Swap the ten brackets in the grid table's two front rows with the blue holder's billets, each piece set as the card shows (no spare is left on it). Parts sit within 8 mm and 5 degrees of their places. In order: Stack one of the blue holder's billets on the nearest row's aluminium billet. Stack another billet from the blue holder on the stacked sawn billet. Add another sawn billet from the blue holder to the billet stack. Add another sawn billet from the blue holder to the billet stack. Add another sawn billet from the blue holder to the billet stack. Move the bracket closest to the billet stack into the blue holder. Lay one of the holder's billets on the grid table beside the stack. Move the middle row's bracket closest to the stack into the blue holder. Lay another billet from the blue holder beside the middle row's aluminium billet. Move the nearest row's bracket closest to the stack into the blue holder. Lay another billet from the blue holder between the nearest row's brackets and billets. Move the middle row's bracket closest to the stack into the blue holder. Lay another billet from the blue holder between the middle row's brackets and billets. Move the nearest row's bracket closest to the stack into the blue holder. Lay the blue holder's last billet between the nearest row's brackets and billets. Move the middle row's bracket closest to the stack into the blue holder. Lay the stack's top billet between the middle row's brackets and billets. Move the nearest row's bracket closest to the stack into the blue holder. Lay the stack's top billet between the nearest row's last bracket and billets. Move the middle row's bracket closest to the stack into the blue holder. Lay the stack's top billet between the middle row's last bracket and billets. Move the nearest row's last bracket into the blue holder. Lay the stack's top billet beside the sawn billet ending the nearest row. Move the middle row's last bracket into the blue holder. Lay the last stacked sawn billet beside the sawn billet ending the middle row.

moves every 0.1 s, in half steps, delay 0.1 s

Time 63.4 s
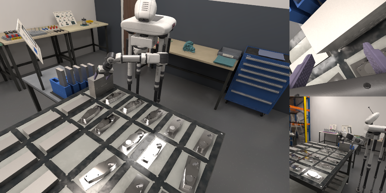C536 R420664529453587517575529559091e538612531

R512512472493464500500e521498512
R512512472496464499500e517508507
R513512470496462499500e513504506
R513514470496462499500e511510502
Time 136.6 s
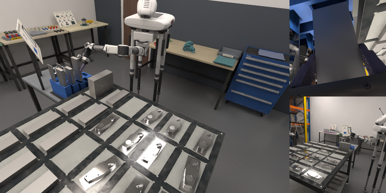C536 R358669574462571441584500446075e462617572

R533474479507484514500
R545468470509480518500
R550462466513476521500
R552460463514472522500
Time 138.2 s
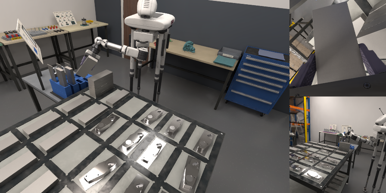C536 R392647542462571441575561526075e503622561

R534476457512474522500
R535480459512474522500
R538484461514472522500
R546490461514472522500
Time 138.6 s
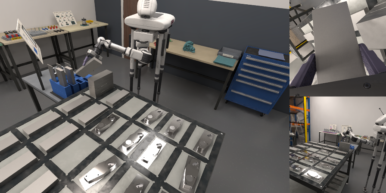C536 R399643532462571441556569546075e509627561

R547496462513474523500
R552502463513474523500
R557508466514474522500
R560512468513474521500
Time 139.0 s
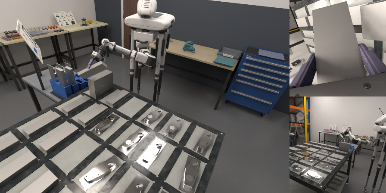C536 R410645523461571441533570563075e519633561

R563518470513474521500
R565522472514472522500
R568526474514472522500
R570532475513474523500e556560521
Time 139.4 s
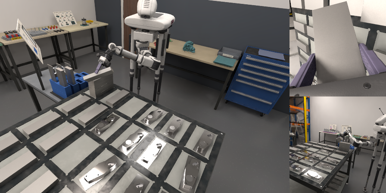C536 R424651517462572441507565575075e531643564

R572536476512474522500
R573538477514474522500
R574538480514474522500
R577540479514474522500
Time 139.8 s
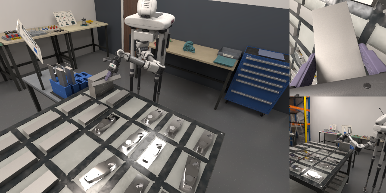C536 R439660511461571442481556581075e542656570

R578542480514474522500
R577544482514474522500
R577546482514472522500
R580548482514472522500
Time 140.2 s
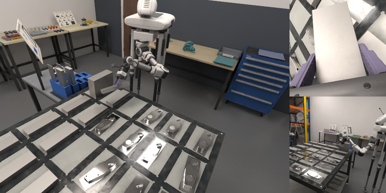C536 R456671507461571442457542580075e552670580

R580546482514474522500
R580546482514474522500
R579548483513474523500
R579548483513474523500
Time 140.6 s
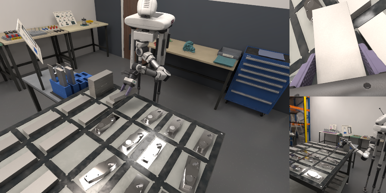C536 R473683502461572442435524572075e558682591

R579546483513474521500
R568538485512476518500
R554532491509480516500
R538518494507488512500
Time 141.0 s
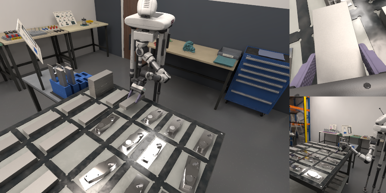C536 R489694499462571442420506560075e560691601

R524508497503492507500
R510498500501496503500
R503494502
hold
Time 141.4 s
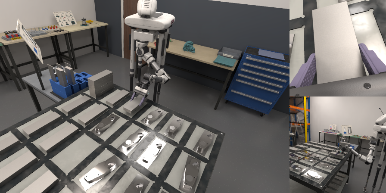C536 R493697498462571441417501556075e560692602

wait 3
R501492503499500502500
hold
R501492503
hold
hold
R501506503
R502520504
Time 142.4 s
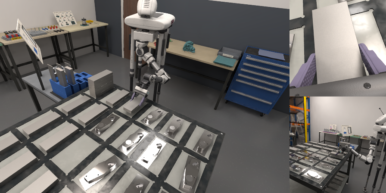C536 R493697498461571441417501556075e560693602

R502526504e492524512
R501520503
R501510503
R503502502
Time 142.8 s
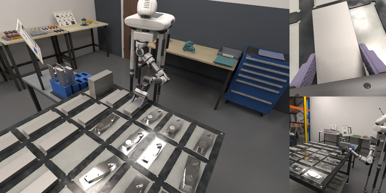C536 R493704498461571442417501556075e558697604

R508498503
R508500503500500500513
R506498502
R503496502
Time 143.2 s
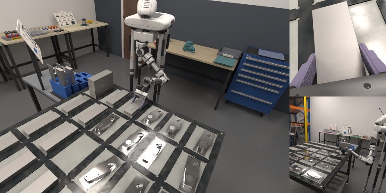C536 R494705498461571442417501556075e558697605

hold
hold
R500504500500500500500
hold
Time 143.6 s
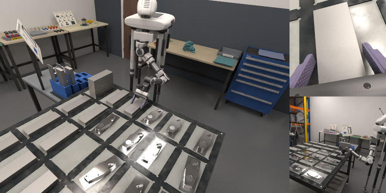C536 R495704498461571441417501556088e559697605

hold
hold
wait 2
R500502500
hold
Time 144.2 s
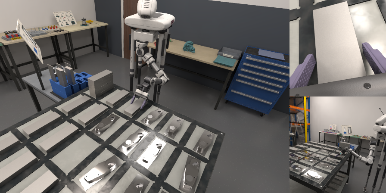C536 R495705498461571441417501556088e559697606

R500502500
hold
hold
R500490500
R500480500
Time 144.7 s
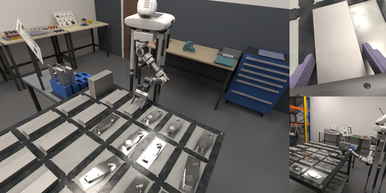C536 R495704498461571441417501556088e559697605

R498464499
R494456494
R480462479
R464472464500500500503
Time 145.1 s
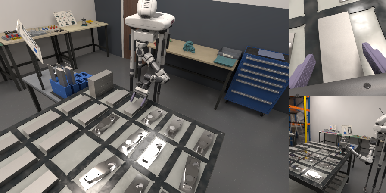C536 R493696496461571441417501556088e559692600

R446478447
R437482436500498500500
R429484430
R426486428500498500500
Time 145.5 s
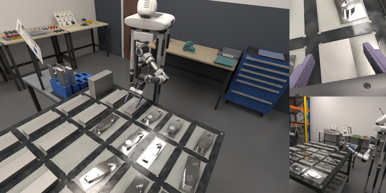C536 R480692483462571441417501555091e551684586

R426488428
R424490430
R424490430498498499500
R426490428497496501500
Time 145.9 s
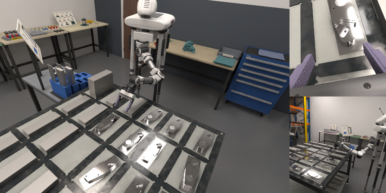C536 R464689467462572441416501555091e536675572

R427492429
R430492431
R439492440498498499500
R452494453
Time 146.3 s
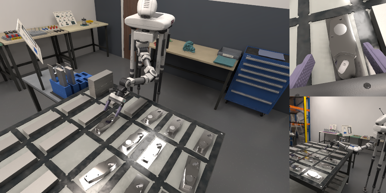C536 R449687453463571440415501553091e517665563

R468496469
R482498480
R492498490
R498500496
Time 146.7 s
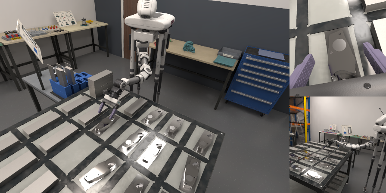C536 R444686448463571440415501553091e509661561

hold
hold
R500520500500498500500
R500540500502496501500
R500560500
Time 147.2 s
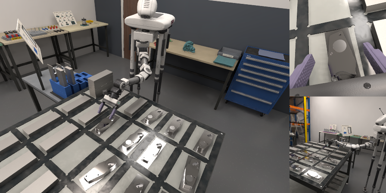C536 R444689448464571439415501552091e509663561

R500568500500498500500
R500562500
R500544500
R500524500
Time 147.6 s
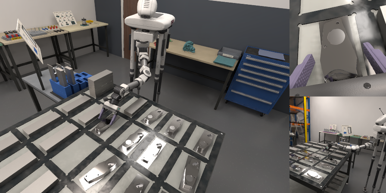C536 R444702448465571439414501551091e508669563

R500508500
hold
R502500501500500500460
R502500501500500500460
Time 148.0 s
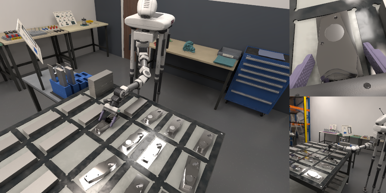C536 R444704448465571439414501551091e508669563

R500500500500500500460
hold
hold
R500500500500500500460
